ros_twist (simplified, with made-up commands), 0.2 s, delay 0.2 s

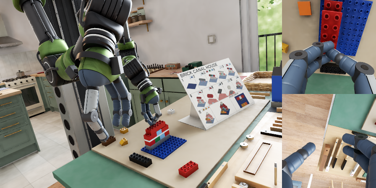R 602 -320 315, 0 0 -100, -33 94 0, 45, tips 0 -32 145, 12 30 146, -12 31 146. L 354 46 129, -4 1 -100, 100 -2 -4, 0, tips 0 3 143, 12 0 146, -12 -1 146. Base. Camera 921 -530 467, -70 67 -25, 71 68 -17

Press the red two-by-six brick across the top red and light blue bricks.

right_twist: {linear: {x: -0.002, y: 0.002, z: 0.002}, angular: {x: 0.00, y: 0.00, z: 0.00}}
right_gripper: {position: 0.045}
right_thumb: {thumb_x: 0.000, thumb_y: 0.000, thumb_z: 0.000}
right_index: {index_x: 0.000, index_y: 0.000, index_z: 0.000}
right_middle: {middle_x: 0.000, middle_y: 0.000, middle_z: 0.000}
left_twist: {linear: {x: -0.002, y: 0.006, z: -0.053}, angular: {x: 0.00, y: 0.00, z: 0.00}}
left_gripper: {position: 0.000}
left_thumb: {thumb_x: 0.000, thumb_y: -0.018, thumb_z: -0.008}
left_index: {index_x: 0.000, index_y: 0.012, index_z: -0.007}
left_middle: {middle_x: 0.000, middle_y: 0.012, middle_z: -0.005}
cmd_vel: {linear: {x: 0.000, y: 0.000}, angular: {z: 0.00}}
